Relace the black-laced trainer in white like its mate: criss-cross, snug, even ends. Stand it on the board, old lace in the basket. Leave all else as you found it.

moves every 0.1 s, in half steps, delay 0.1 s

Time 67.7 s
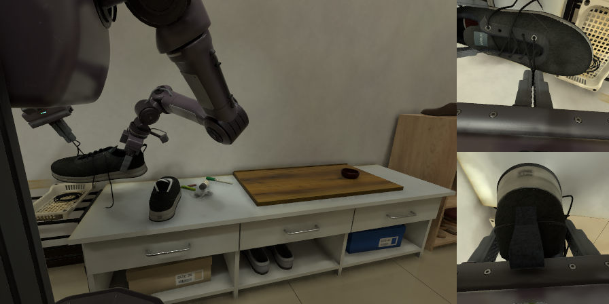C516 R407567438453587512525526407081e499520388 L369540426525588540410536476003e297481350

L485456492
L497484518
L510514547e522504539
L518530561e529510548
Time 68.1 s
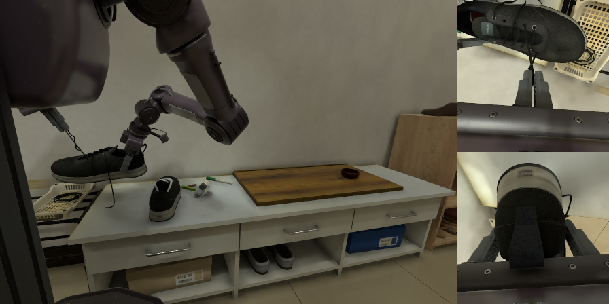C516 R407567438453588512525526407081e498520388 L368535429525588540410536476003e298479352

L519530563e531510547
L516530560e534516544
L514526556e533514540
L510516533
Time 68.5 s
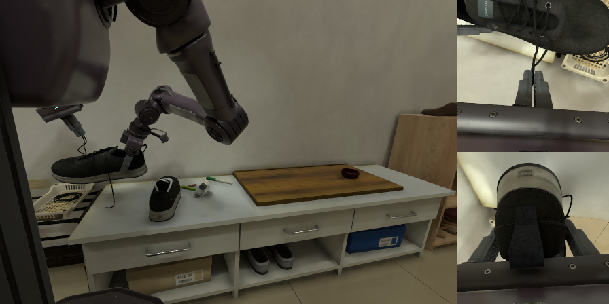C516 R407567438453588512525526407081e498520388 L371542443524589539410536476003e305482362

hold
L499498498
hold
hold
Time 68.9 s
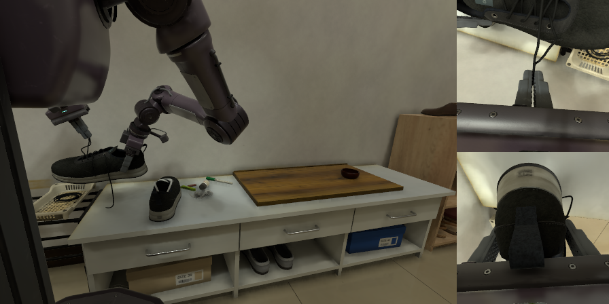C516 R407567438453588512525526407081e498520388 L372543446524588540410536476003e306482363

L501498498500500500513
hold
hold
hold
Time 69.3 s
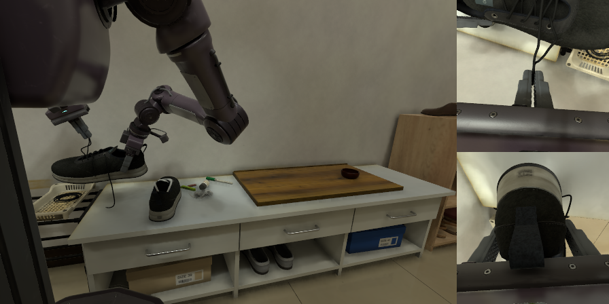C516 R407567438453588512525526407081e498520388 L372543446524589540410536476015e306482363

L503496495500500500497
L517488480494504500500
L537480462487512500500
L557496446481518499500
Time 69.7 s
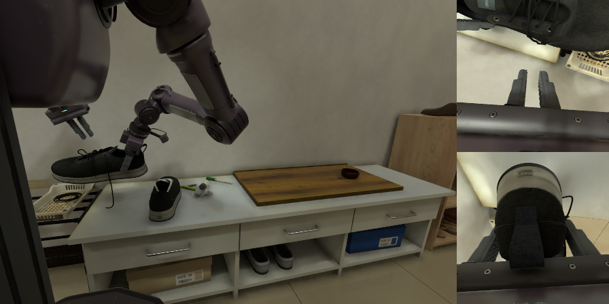C516 R407567438453588512525526407081e498520388 L375542443526590536409535477016e307481365

L566516441479520500497
L543516462485514500500
L514504485
hold
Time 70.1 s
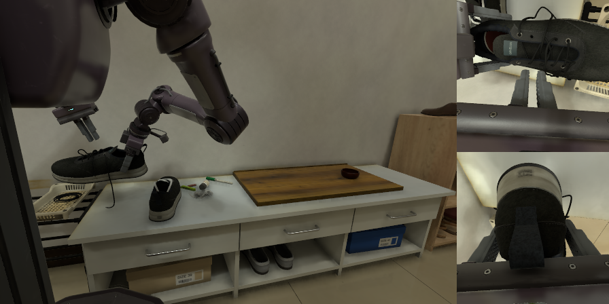C516 R407567438453587512525526407081e498520388 L385544434529593522407533484010e311482369

hold
hold
hold
L496512487515514510500
L494526473530526518500
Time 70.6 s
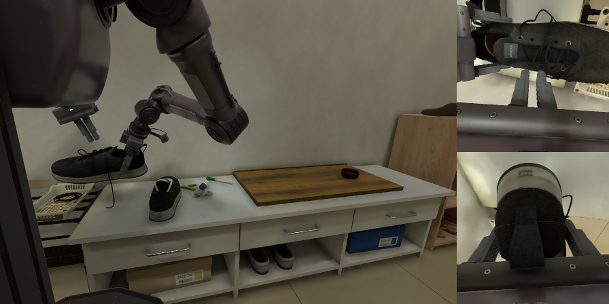C516 R407567438453588512525526407081e498520388 L385544433528593523406532486010e310483368

L494530464537530520500
L496528466537532520503e469510457
L497528468537530520503e472508456
L498526471535528519503
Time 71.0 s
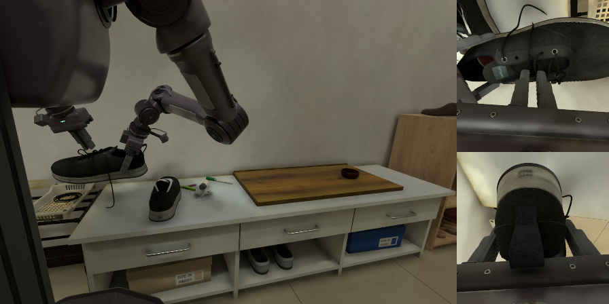C516 R407567438453588512525526407081e498520388 L384551426522588542403517516010e303485358

L499522484522518512503
L501518498508508506500
L504516505502502501500
L506514507502500499497
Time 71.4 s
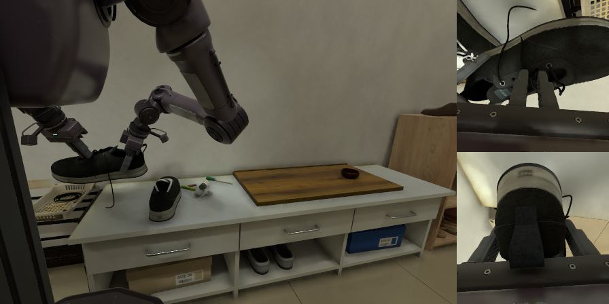C516 R407567438453588512525526407081e498520388 L384556424520583552404506528013e302488354

L503508503500500500500
L501502502500500500497
hold
L500500500500500500497
